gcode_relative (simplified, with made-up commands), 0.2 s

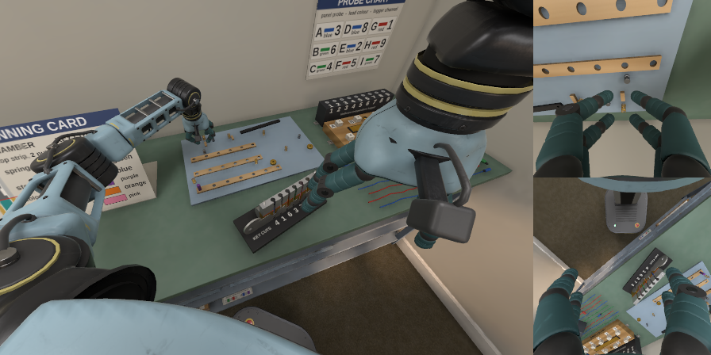R 282 -43 365, 0 0 -100, 0 100 0, 112, tips 19 -66 131, 19 66 131, -19 66 131, -19 -66 131. L 599 469 94, 27 19 -94, -59 81 0, 22, tips 18 19 131, 19 -19 131, -19 -18 131, -19 18 131. Base. Head 20 50. Camera 126 28 572, 60 22 -77, 34 -94 0

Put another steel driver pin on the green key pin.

T2 G91 G1 X1.3 Y5.9 Z-14.4 A0.1 B0.0 C1.4 S21.7
